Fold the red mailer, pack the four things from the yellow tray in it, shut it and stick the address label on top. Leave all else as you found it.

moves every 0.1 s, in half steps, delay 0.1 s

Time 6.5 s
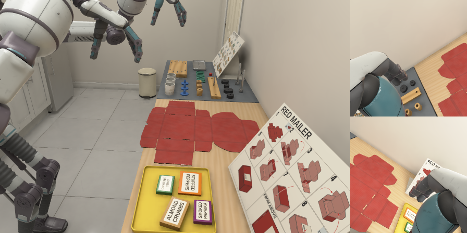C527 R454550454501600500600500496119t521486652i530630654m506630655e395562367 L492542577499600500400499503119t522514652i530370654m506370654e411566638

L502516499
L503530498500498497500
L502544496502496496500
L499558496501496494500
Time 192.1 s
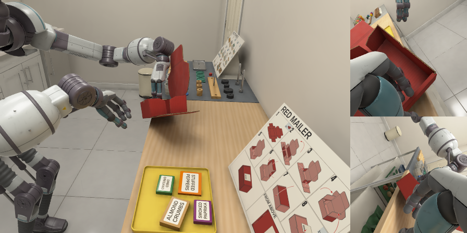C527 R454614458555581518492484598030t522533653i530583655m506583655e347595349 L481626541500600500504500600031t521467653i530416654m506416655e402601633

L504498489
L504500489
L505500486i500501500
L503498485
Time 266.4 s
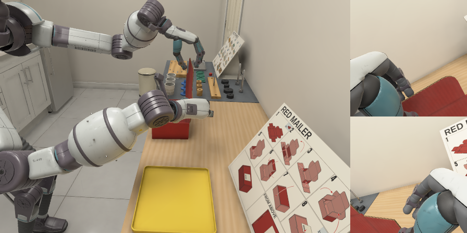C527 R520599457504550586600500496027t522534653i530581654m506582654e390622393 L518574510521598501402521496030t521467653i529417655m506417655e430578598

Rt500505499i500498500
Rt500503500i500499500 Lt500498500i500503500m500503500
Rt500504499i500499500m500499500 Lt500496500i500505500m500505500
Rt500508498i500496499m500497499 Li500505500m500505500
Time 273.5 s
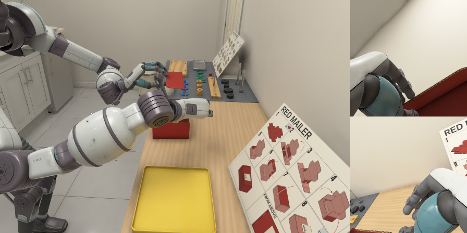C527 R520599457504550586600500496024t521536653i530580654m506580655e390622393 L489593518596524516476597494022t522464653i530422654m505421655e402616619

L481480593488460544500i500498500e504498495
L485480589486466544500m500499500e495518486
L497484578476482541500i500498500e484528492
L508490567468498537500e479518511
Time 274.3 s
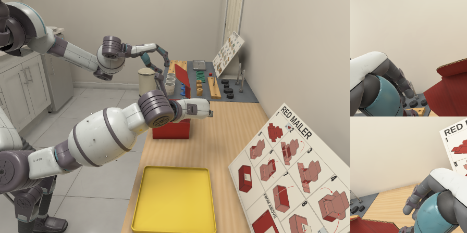C527 R521599457504550586600500496024t521536653i530580654m506580655e390622393 L488590549560580505428556459024t522464653i529420654m506420655e395619625

L533498550451522528500
L533500550449524529500
L533504550449524529500
L535506549449522526500
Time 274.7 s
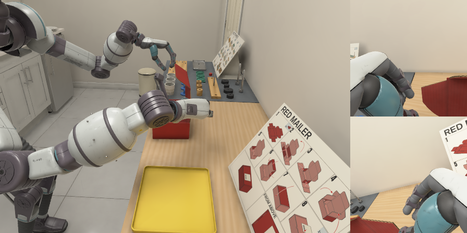C527 R521599457504550586600500496024t521536653i530580654m506580655e390622393 L494591558538586465412522459024t522464653i529420654m506420655e387619634

L541510544451522522500
L548518533454524515500
L557530519458524504500
L567540509460520493500
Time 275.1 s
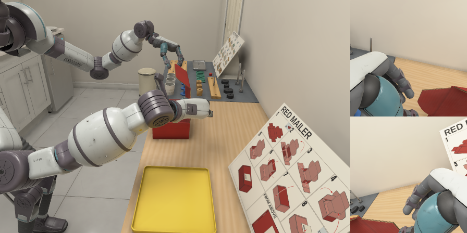C527 R521599457504550586600500496024t521536653i530580654m506580655e390622393 L502592564517572432404496473024t522464653i529420654m506420655e384621636

L573546500462520486500
L566546494468516484500
L542530496481506489500
L516512498494500495500
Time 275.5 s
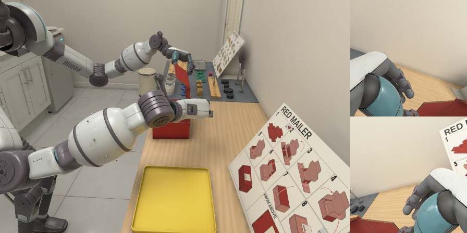C527 R521599457504550586600500496024t521536653i530580654m506580655e390622393 L515600563510551415401499488024t522464653i529420654m506420655e384629627

hold
hold
hold
hold
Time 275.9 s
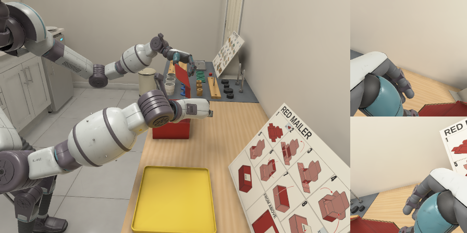C527 R520599457504550586600500496024t521536653i530580654m506580655e390622393 L515600563511550414401501487024t522464653i529420654m506420655e384630625

L502504499
L502504499
hold
hold
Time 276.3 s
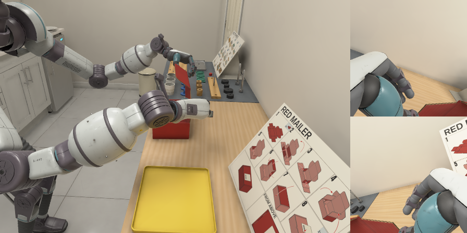C527 R521599457504550586600500496024t521536653i530580654m506580655e390622393 L516601563511550414401501487024t522464653i529420654m506420655e384630625

R492500526 L498500474
R486500551 L494500449500502500500
R491502557 L493500442
R497502545 L499500453
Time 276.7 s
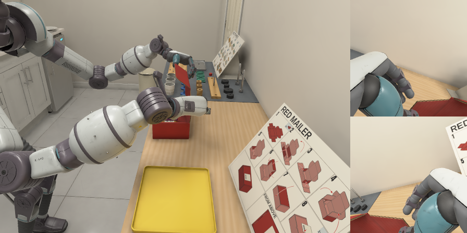C527 R519599463504550586600500495024t521536653i530580654m506580655e389623395 L515601556511550414401501488024t522464653i529420654m506420655e385631623

R499502528 L501500472
hold
hold
hold
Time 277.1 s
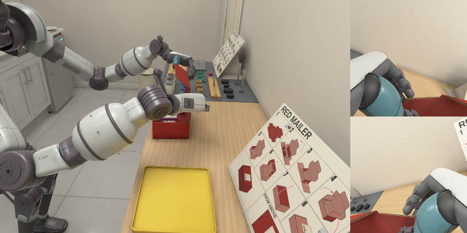C527 R519599468504550586600500496024t521536653i530580654m506580655e390624397 L515601551511550414401501488024t522464653i529420654m506420655e386632620

hold
R500500500
R497498500 L498500501
hold
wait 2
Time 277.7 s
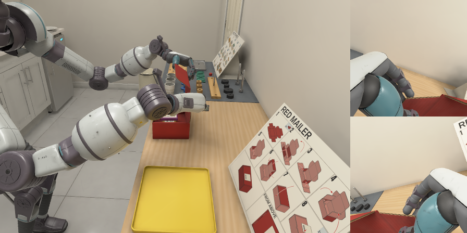C527 R518599468504550586600500496024t521536653i530580654m506580655e390624397 L515601551511550414401501488024t522464653i529420654m506420655e386632620

hold
Rt500504500i500498500m500496500 Lt500496500i500503500m500504500
Rt500505500i500496500m500494500 Lt500495500i500504500m500505500
Rt500505500 Lt500495500i500504500m500505500
Rt500504500i500496500m500494500 Lt500495500i500504500m500505500
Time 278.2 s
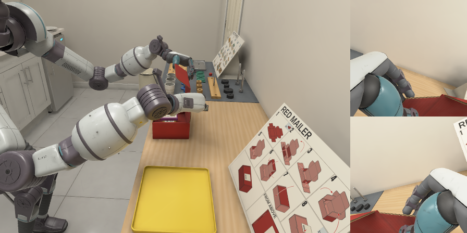C527 R518599468504550586600500496017t521539653i530577654m506576655e390624397 L515601551511550414401501488017t522460653i529423654m506424655e386632620

Rt500504500i500496500m500494500 Lt499495500i500504500m500505500
Rt500504500i500496500m500494500 Li500505500m500505500
Rt500504500i500496500m500494499 Lt500495500i500505500m500506500
Rt500504500i500496500m500495499 Lt500495500i500505500m500506500
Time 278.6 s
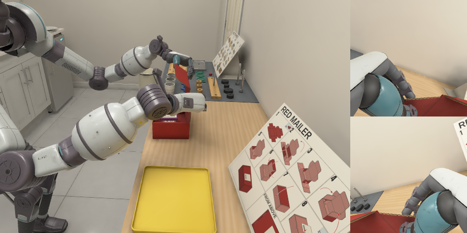C527 R518599468504550586600500496007t522544653i530573654m506569655e390624397 L515601551511550414401501488007t521455653i529428655m506429655e386632620

Rt500504500i500496500m500496500 Lt500495500i500505500m500506500
Rt500499500i500496500m501500500 Lt500500499i500505500m500500499
Ri500496500 Lt500496498i500501499m500502498
R500500500500502500500i500495500m500500499 Lt501492497i500503498m500503498
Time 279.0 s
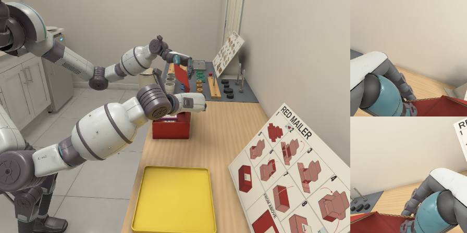C527 R518599468504550586600500496003t521545654i530568655m506567655e390624397 L515601551511550414401501488001t521454654i529433655m506432655e386632620

Rt500507498i500499499m500496499 Lt501487496i500504497m500505498
Rt501512497i500497498m500495498 Lt501487496i500506498m500505498
Rt501514496i499496497m500494498
Ri499495498 Lm500506498
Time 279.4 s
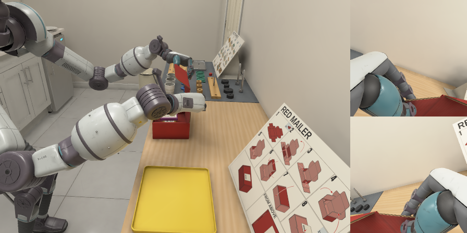C527 R518599468504550586600500495000t522547653i530566654m506567655e390624397 L515601551511550414401501488000t521451653i530433654m506432655e386632620

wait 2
R484502502500520500500 L486502498500478500500
R468504507500540500500 L470502493501458502500
R453502514500548500500 L453502485500450500500
R451504522500550500500 L452504477498450501500
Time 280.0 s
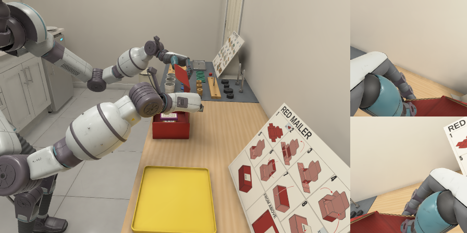C527 R516599468517550585598500480000t521547653i529566654m505567655e384628395 L513601551523551417404500473000t521452653i530433654m505432655e381636620

R456506531502550499500 L456508468498450501500
R460508540502550499500 L462510461500450500500
R464508545500550500500 L467510457500450500500
R469508549500550500500 L472512454498450501500
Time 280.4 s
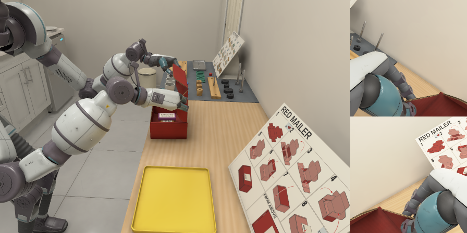C527 R507599472548550573584500445000t522548653i529567654m505566655e375641404 L504601547553550431420501439000t521451653i530433654m505433655e373649606

R476510551500550500500e507542608 L481514449500450503500
R481510550500546500500 L485514448500452503500e513516405
R479516541500532497500 L483520458499462498500e505506461
R475526529504518495500t499511497i500493498 L478530471497476492500e486508501
